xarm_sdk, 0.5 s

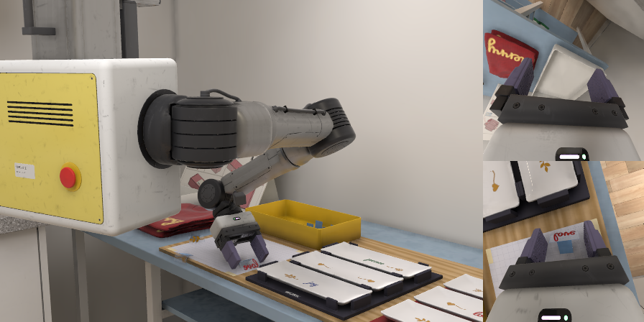R 361 -115 32, -31 -67 -67, -91 42 0, 64. L 407 449 236, 0 0 -100, 0 100 0, 94. Base. Camera -752 -802 475, 83 53 -17, 53 -85 -1
right.set_servo_cartesian([361.3, -114.6, 32.4, -179.9, -47.9, -115.2])
right.set_gripper_position(576)
left.set_servo_cartesian([407.3, 449.4, 235.9, -180.0, 0.0, -180.0])
left.set_gripper_position(850)
base.move(0.0, 0.0, 0.0)

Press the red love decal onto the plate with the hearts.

right.set_servo_cartesian([361.6, -115.7, 41.4, -180.9, -47.7, -114.4])
right.set_gripper_position(422)
left.set_servo_cartesian([407.1, 449.3, 235.6, -180.0, 0.0, -180.0])
base.move(0.0, 0.1, 0.0)
